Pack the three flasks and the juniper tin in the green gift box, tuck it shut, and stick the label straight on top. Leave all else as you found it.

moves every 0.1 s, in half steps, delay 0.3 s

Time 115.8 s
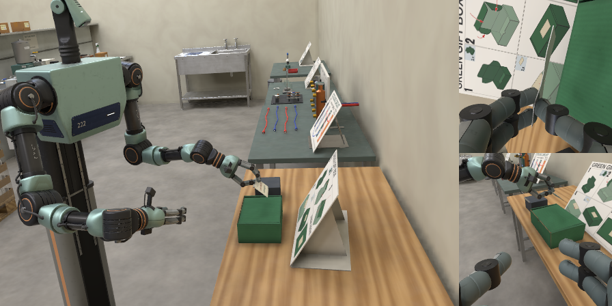C519 R447641535544531584589501454046t500468646i512531647m488531647e354627528 L513659627586550488449586495000t500506644i512496646m488495646e393637672

L498562504500500502500
L496542504502502508500
L496524504505506518500
L496512502507508526500
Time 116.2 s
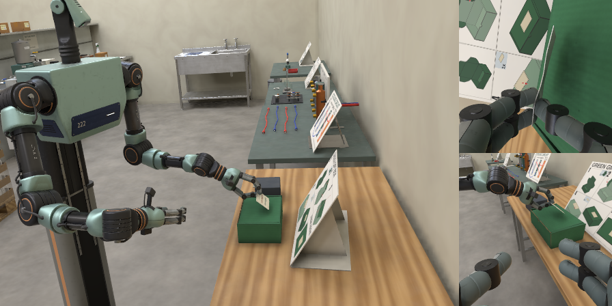C519 R447641535544531584589501454046t500468646i512531647m488531647e354627528 L514672628586550489449586495000t500506644i512496646m488495646e393637671

L496504502505508524500
L496500500504506516500
L496500502502502508500
hold
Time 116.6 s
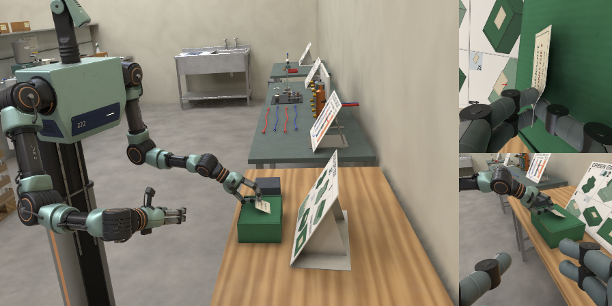C519 R447641535544531584589501454046t500468646i512531647m488531647e354627528 L513679628577562488437578500000t500506644i512496646m488495646e397636672

hold
L500496500
L502498498500502502500
L502498496502504506500
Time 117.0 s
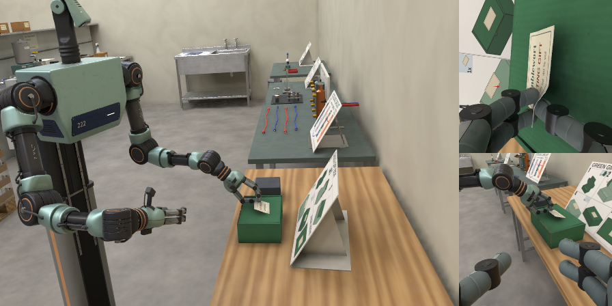C519 R447641535544531584589501454046t500468646i512531647m488531647e354627528 L512680628573567487433574502000t500506644i512496646m488495646e399636673

L502502498505506518500
L502504498511508532500
L504504500515506540500
L504502500513504544500
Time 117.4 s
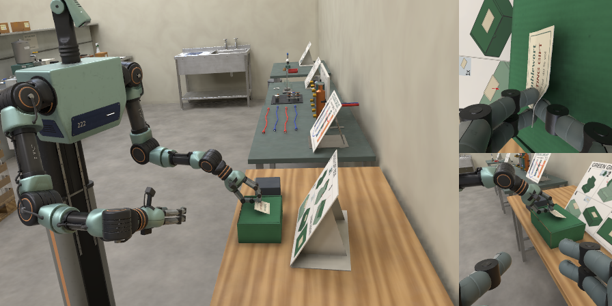C519 R447641535544531584589501454046t500468646i512531647m488531647e354627528 L513680627570570487430571504000t500506644i512496646m488495646e400636673

L504498500511502546500
L504498500511502544500
L506498500511502544500
L506496500509500544500
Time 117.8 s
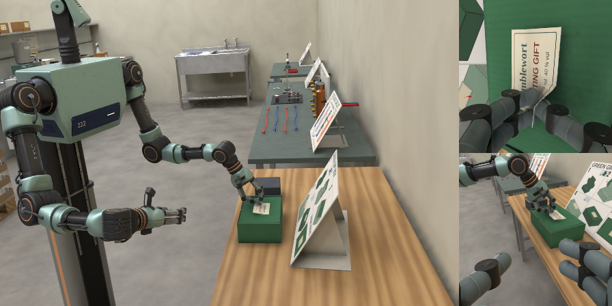C519 R447641535544531584589501454046t500468646i512531647m488531647e354627528 L513681627549586491414550512000t500506644i512496646m488495646e413634669

L504498500507500542500
L502500500507500538500
L500502500503500522500
L496504500
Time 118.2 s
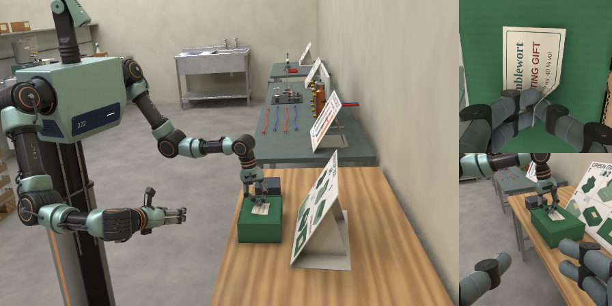C519 R447641535544531584589501454046t500468646i512531647m488531647e353627528 L514682627514599498402514516000t500506644i512495646m488495646e431627662

L496504502500500500500
L494504502
hold
hold
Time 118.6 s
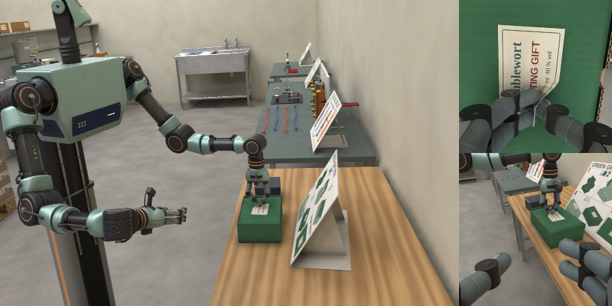C519 R447641535544531584589501454046t500468646i512531647m488531647e353627528 L514682627500600500401500516000t500507645i512495646m488495645e440621658

hold
L498504500
hold
hold
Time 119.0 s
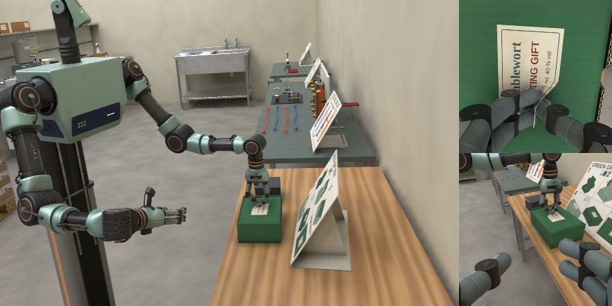C519 R447641535544531584589501454046t500468646i512531647m488531647e353627528 L514683627500600500401500516000t500507645i512495646m488495645e440621658

L496506500
hold
hold
L500498500
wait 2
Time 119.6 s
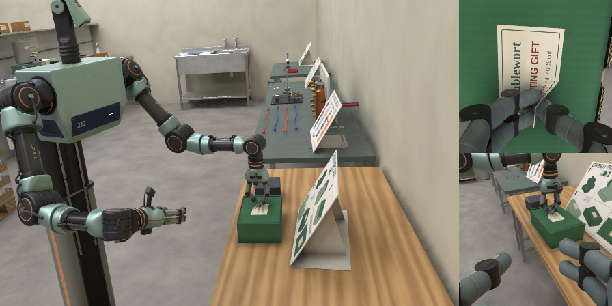C519 R447641535544531584589501454046t500468646i512531647m488531647e354627528 L514683627500600500401500516000t500507645i512496646m488495645e440621658

hold
L498498500
hold
hold
hold
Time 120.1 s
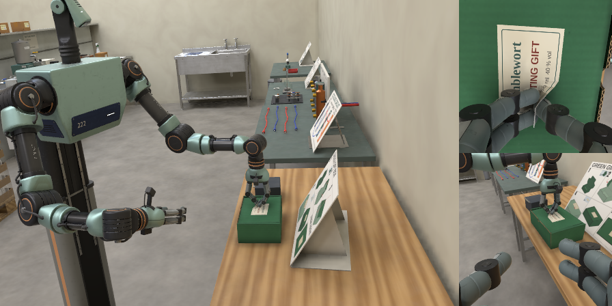C519 R447641535544531584589501454046t500468646i512531647m488531647e353627528 L514683627500600500401500516000t500507645i512496646m488495645e440621658

Lt500482491i500513494m500513493
Lt500495498i500504499m500504499
Lt500501500i500499500m500499500
Lt500502500i500498500m500498500
Lt500503500i500496500m500496500
Lt500503500
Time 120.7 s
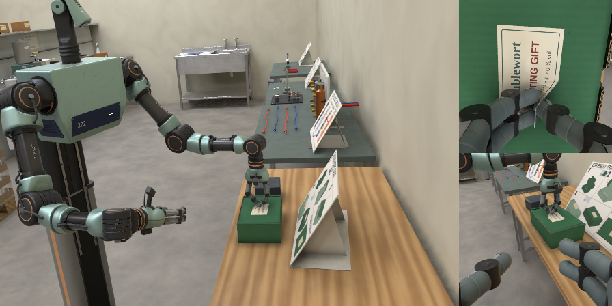C519 R447641535544531584589501454046t500468646i512531647m488531647e353627528 L514682627500600500401500516000t500508645i512495646m488495646e440621658

Lm500496500
Li500497500
Lt500502499i500497500m500497500
Lm500499500
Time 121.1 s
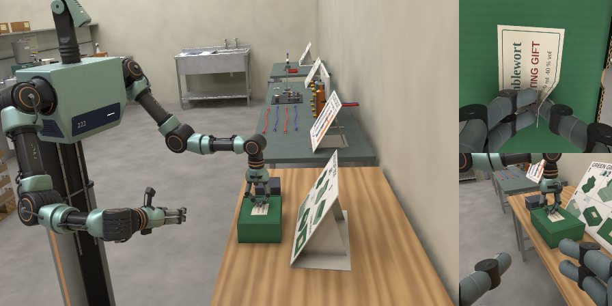C519 R447641535544531584589501454046t500468646i512531647m488531647e353627528 L514683627500600500401500516001t500511645i512493646m488493645e440621658

Lt500504500i500495501m500496501
L494500502500500502500t500505500i500493501m500494502
L490504504500500504500t500508500i500489501m500490502
L490504504502500504500t500507500i500488501m500489502
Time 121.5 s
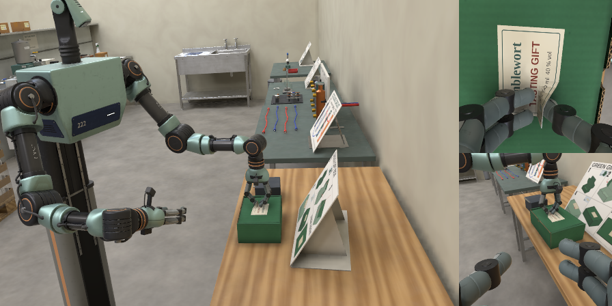C519 R447641535544531584589501454046t500468646i512531647m488531647e353627528 L514683627500600500401500516005t500513645i512491645m488491645e440621658

L488502504502500504500t500509500i500486502m500486503
L488500504500500504500t500510500i500485503m500484503
L488500504500500504500t500512500i500483503m500481503
L488502504t500510500i500484503m500481503
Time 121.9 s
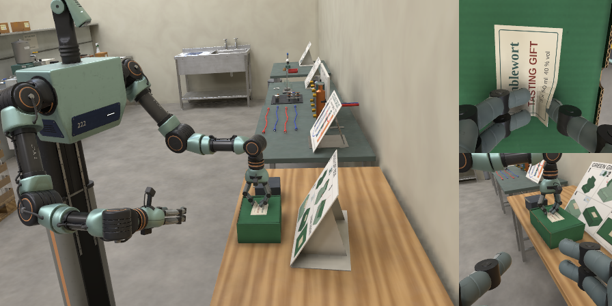C519 R447641535544531584589501454046t500468646i512531647m488531647e353627528 L513683627499600501401499516013t500518645i512487644m488488644e440621658

L488502504500500504500i500482502m500480502
L492504504500500504500t500499501i500485502m500484502
L496504502502498504500m500487501
L496498502502496506500i500492501
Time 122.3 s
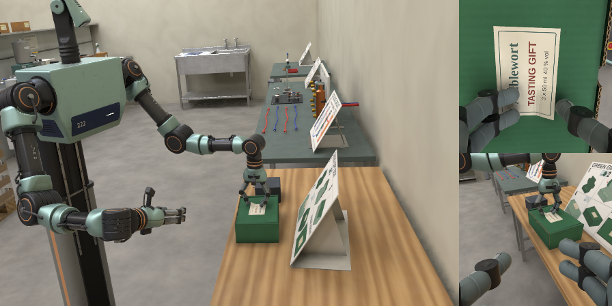C519 R446641535544531584589501454046t500468646i512531647m488531647e353627528 L511682627497600501401497516038t500530645i512475646m488475646e439622658

L494492502502494508500t500498500i500494502m500493502
L484492506i500497501m500498501
L472496507500498504500i500501501m500503501
L478496507i500508500m500510500
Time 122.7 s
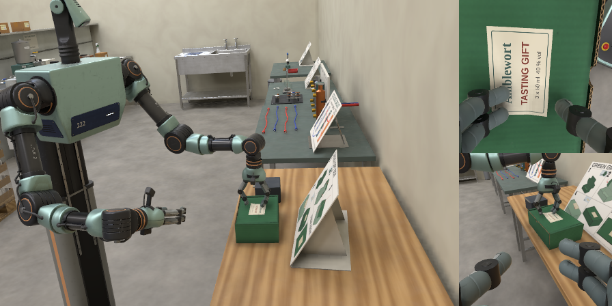C519 R447642535544531584589501454046t500468646i512531647m488531647e354627528 L509682628494600501401494514046t500528646i512466647m488464647e439622658

Li500510499m500511499
L498498502m500509499
Li500505499
L496500500
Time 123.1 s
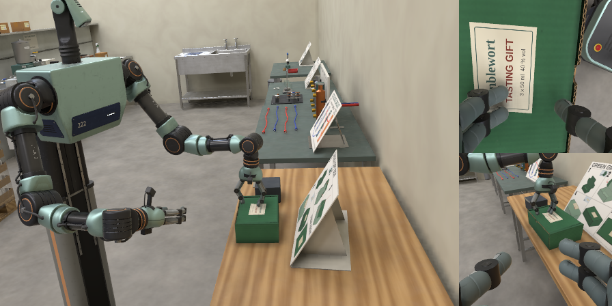C519 R447641535544531584589501454046t500468646i512531647m488531647e353627528 L505681629491600501401491513043t500527646i512467648m488467648e437624660

L486502502500496500500
L476504501500494498500
L482508501
L492508502
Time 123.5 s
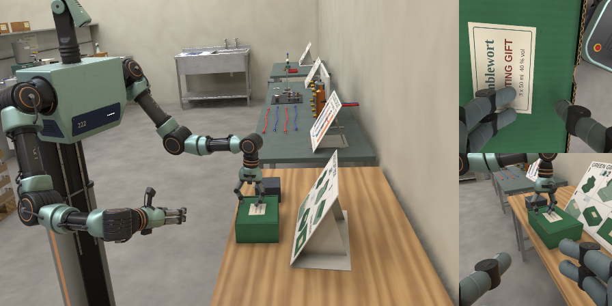C519 R447642535544531584589501454046t500468646i512531647m488531647e353627528 L505681628491600501401491512037t500527646i512473647m488474647e437624660

L496508502500500502500
L496508498
L495508482
L491506466
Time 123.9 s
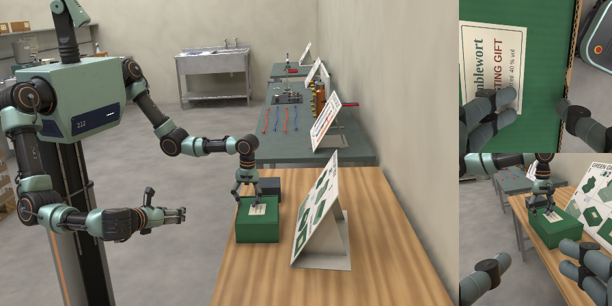C519 R447641535544531584589501454046t500468646i512531647m488531647e353627528 L502682628493600501401493510036t500527646i512474647m488474647e434625661

L489506458i500499501
L491506456m500497501
L493506456i500498501
L495506462
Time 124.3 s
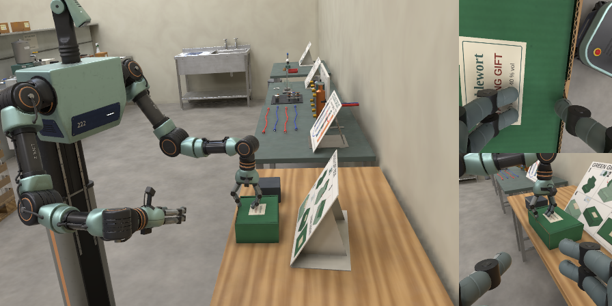C519 R447641535544531584589501454046t500468646i512531647m488531647e354627528 L502682624492600501401492510035t500527646i512475646m488476646e434625658

L509506476i500496502m500496501
L520504493
L518504517m500494502
L511504536i500493502
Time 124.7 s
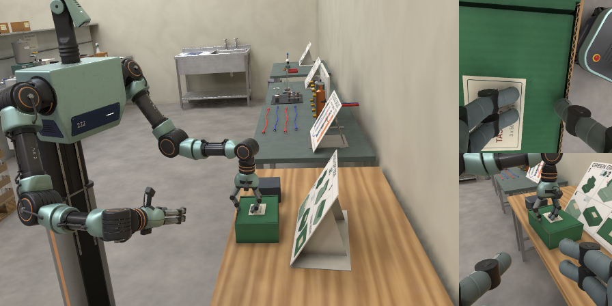C519 R447641535544531584589501454046t500468646i512531647m488531647e354627528 L502682616492600501401492510034t500527646i512476646m488476646e435624651

L505506546m500494502
L503506548i500493501
L501508550i500494501m500495501
L505508544
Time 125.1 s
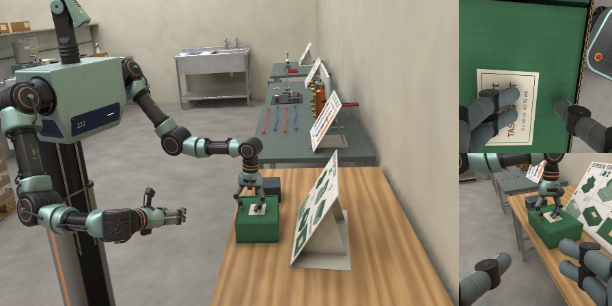C519 R447642534544531584589501454046t500468646i512531647m488531647e354627528 L505682619492600501401492510035t500527646i512476647m488475646e438622652

L515508528
L522506507
L514506486i500496501
L503506468
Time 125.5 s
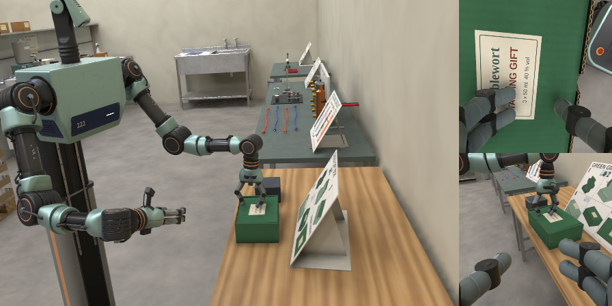C519 R446641535544531584589501454046t500468646i512531647m488531647e353627528 L506682627492600501401492511037t500527646i512473647m488473647e438623658

L493506458
L491506456
L491506456
L495506460i500497502
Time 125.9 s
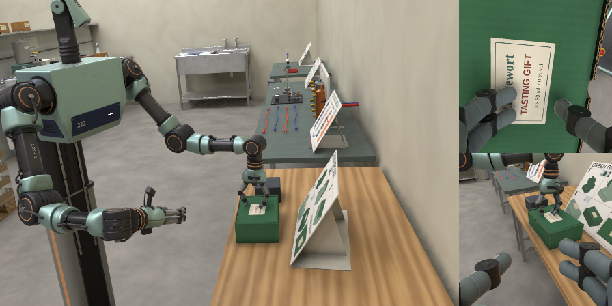C519 R447641535544531584589501454046t500468646i512531647m488531647e354627528 L509682625492600501401492510036t500527646i512474646m488474646e441621656

L509506474m500498502
L518506495
L516506516
L511506536
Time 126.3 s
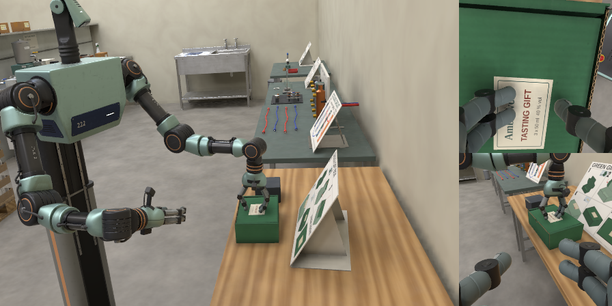C519 R447641535544531584589501454046t500468646i512531647m488531647e354627528 L509682615492600501401492510037t500527646i512473646m488473646e441619649

L505508548m500495501
L503508550
L501508550i500496501
L501508546
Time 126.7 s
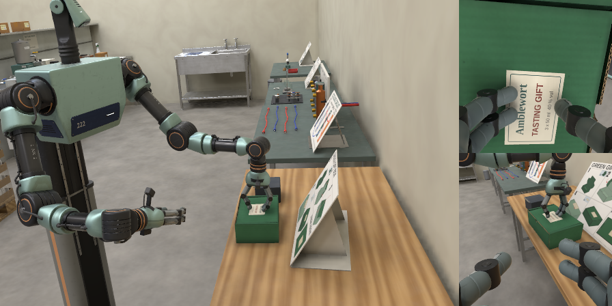C519 R447642534544531584589501454046t500468646i512531647m488531647e353627528 L512682618492600501401492510036t500527646i512474647m488475647e444617649

L499508530i500497500m500497500
L498508514
Lm500498500
hold
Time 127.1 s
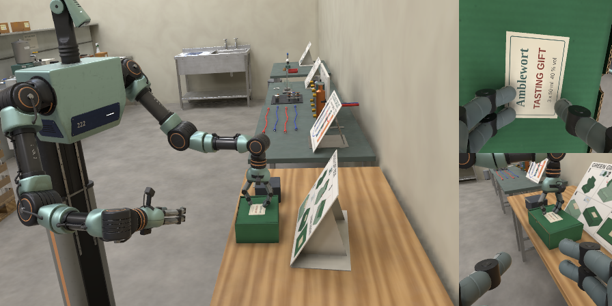C519 R447641535544531584589501454046t500468646i512531647m488531647e353627528 L513682626493600501401493511037t500527646i512473647m488473647e444618656

L496504506i500498501
L498494506m500499501
L498478504500500500500t500504500i500494501m500495501
L496454498498500496500i500496500m500497500
L490440494498500492500i500498499m500498499
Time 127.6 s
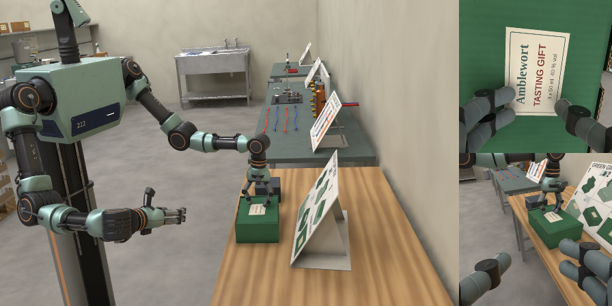C519 R447641535544531584589501454046t500468646i512531647m488531647e354627528 L513682627492600501401492511038t500527646i512472647m488472647e444619657

L476434491499500482500i500501499m500500499
L464436489499500476500
L464446491499498478500
L472460493499498482500
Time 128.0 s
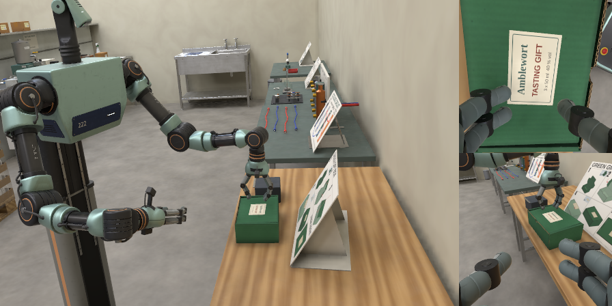C519 R447641535544531584589501454046t500468646i512531647m488531647e353627528 L512673626495600500401495511045t500531646i512468647m488469647e442620658

L484478496498500490500
hold
L500498500500500500500
hold
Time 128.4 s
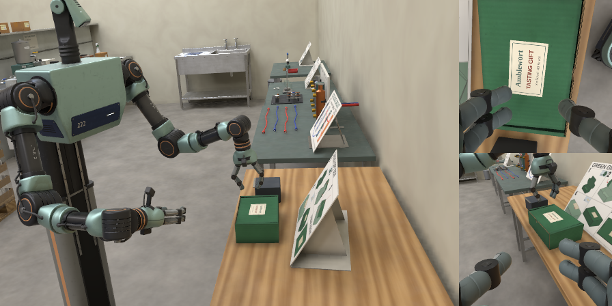C519 R447641535544531584589501454046t500468646i512531647m488531647e353627528 L506663624511599499401511510045t500531646i512469647m488469647e431627660

hold
hold
hold
hold
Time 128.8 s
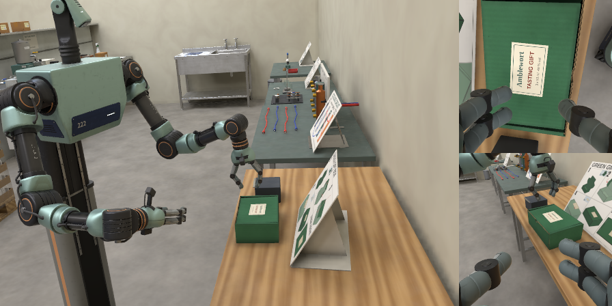C519 R447641535544531584589501454046t500468646i512531647m488531647e354627528 L506661624514599499401514510045t500531646i512469647m488469647e430628660

hold
hold
hold
hold
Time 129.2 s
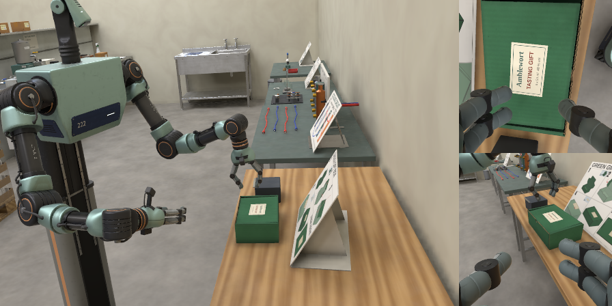C519 R447641535544531584589501454046t500468646i512531647m488531647e353627528 L505661624514599499401514510045t500531646i512469647m488469647e430628660

hold
hold
hold
hold
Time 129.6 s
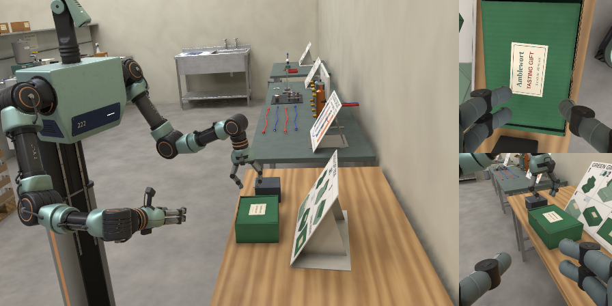C519 R447641535544531584589501454046t500468646i512531647m488531647e353627528 L506661624514599499401514510045t500531646i512469647m488469647e430628660

done
